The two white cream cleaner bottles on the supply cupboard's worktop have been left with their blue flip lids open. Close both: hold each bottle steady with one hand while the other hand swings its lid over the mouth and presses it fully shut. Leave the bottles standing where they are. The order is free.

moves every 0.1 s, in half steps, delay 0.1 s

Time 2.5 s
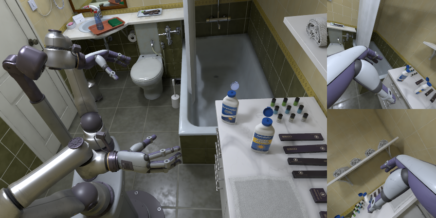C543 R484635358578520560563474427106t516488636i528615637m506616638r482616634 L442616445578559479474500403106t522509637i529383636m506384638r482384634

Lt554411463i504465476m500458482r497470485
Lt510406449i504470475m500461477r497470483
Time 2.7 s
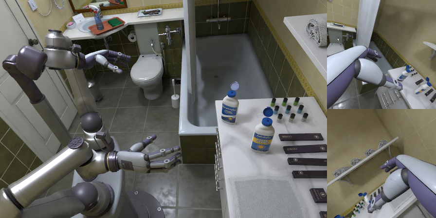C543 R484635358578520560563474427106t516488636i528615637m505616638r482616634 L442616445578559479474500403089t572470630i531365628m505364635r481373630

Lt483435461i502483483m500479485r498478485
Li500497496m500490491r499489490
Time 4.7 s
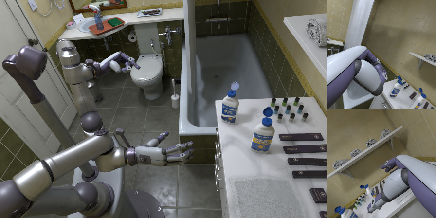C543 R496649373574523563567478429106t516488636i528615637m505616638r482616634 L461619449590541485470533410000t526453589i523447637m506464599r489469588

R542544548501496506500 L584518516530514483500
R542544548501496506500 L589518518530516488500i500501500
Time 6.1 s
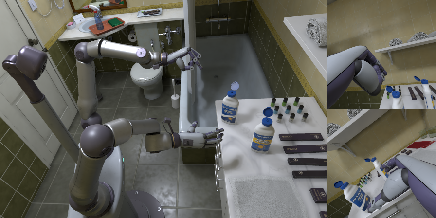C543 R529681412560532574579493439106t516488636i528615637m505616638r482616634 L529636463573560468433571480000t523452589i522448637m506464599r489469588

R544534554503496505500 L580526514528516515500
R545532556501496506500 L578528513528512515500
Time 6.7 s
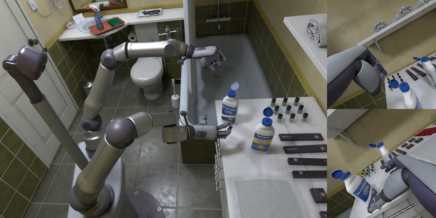C543 R543691430555534577582499442106t516488636i528615637m506616638r482616634 L553647468555582481419557511000t523452589i522448637m505464599r489469588

R524510535501498502500 L538526504516500510500
R513506522 L521516503510498506500
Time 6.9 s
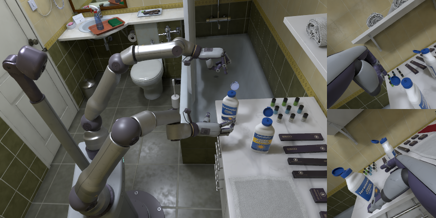C543 R546693434554534577582500443106t516488636i528615637m505616638r482616634 L557650469550585487416552516000t523452589i522448637m506464599r489469588

R506502508
hold
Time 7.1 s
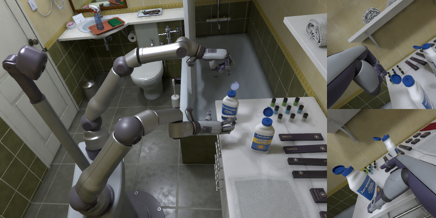C543 R548693436553534578583500444106t516488636i528615637m506616638r482616634 L559652469548587490415549517000t523452589i522448637m505464599r489469588

hold
R504500503 L504500500
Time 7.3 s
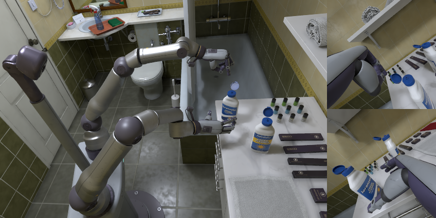C543 R548693436553534578583500444106t516488636i528615637m506616638r482616634 L559652469549587490415549517000t523452589i522448637m505464599r489469588

R513506513 L521504505
R524512526 L539512512
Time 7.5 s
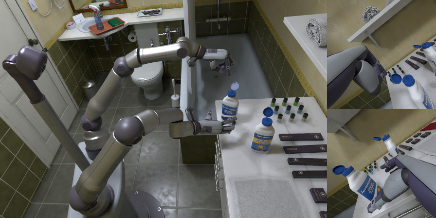C543 R548693437553534578582500443106t516488636i528615637m505616638r482616634 L560652469549587490415550517000t523452589i522448637m505464599r489469588

R530512534 L546522513
R532510538 L544528512
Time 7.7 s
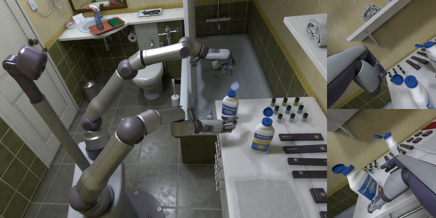C543 R551695440553534578583500444106t516488636i528615637m505616638r482616634 L565653471549587490415550517000t523452589i522448637m505464599r489469588

R531510540t500501500r500498500 L541534511
R531510540t500506502i500497501m500498500 L529548506
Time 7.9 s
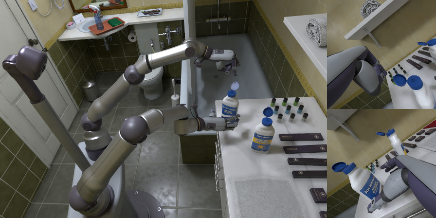C543 R555696444553534578583500443106t516488636i528615637m505616638r482616634 L569657472549587490415550517000t523452589i522448637m506464599r489469588

R528508539t500502501m500497500r500498500 L513554500
R522504531t500507502m500498500r500498500 L504540498
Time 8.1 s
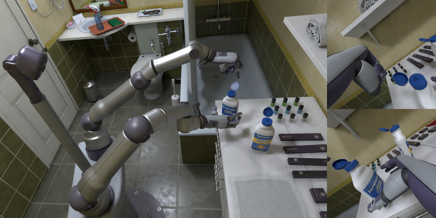C543 R558697449553534578583500444106t516491637i528613638m506615638r483614634 L572662472548587490415549517000t523452589i522448637m505464599r489469588

R514502520t500513503i500495502m500497501 L501528497
R506500508t500502500i500499500m500499500 L499512498
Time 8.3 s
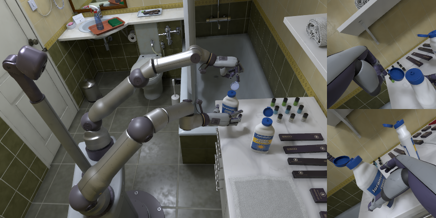C543 R560697452553534578583500444102t516494637i528612638m505613638r483613634 L572666472549587490415550517000t523452589i522448637m505464599r489469588

Rt500506501i500495501m500496500
R500500500t500492498i500502499m500500499 L500500500
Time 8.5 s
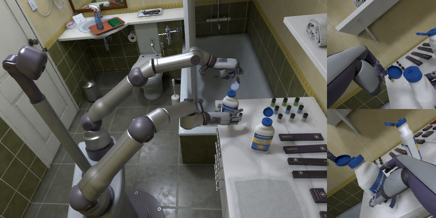C543 R561697453553534578583500444096t517498638i528610639m505612638r483612634 L572667472549587490415550517000t523452589i522448637m506464599r489469588

Rt500497499i500501499m500498500r500497500
Rt500499499i500499499m500495500r500495500
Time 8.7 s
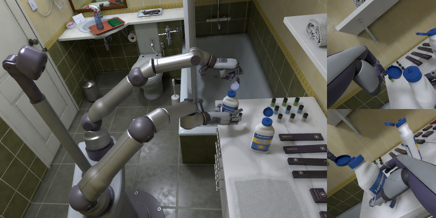C543 R561697453553534578583500444097t517496638i528609639m505611638r483612634 L572667472549587490415550517000t523452589i522448637m505464599r489469588

Rt500502499i500496499
Rt500502499i500496500m500495500r500495500
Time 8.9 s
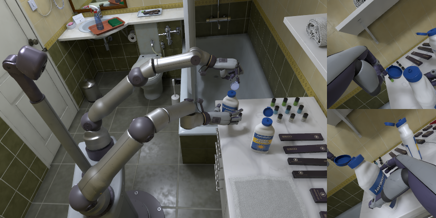C543 R561697453553534578583500444095t517497637i528608638m505608638r483609634 L572667472549587490415550517000t523452589i522448637m505464599r489469588

Rt500503500i500495500m500495500r500495500
Rt500505500i499494500m500495500r500495500
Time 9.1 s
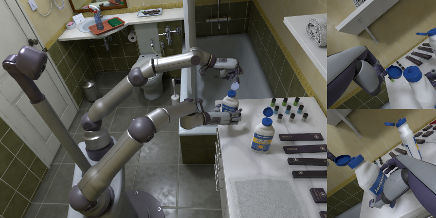C543 R561697453553534578583500444091t517498637i527606638m505605638r483606634 L572667472549587490415550517000t523452589i522448637m506464599r489469588

Rt500505500m500495500r500495500
Rt500504500i500495500m500495500r500495500
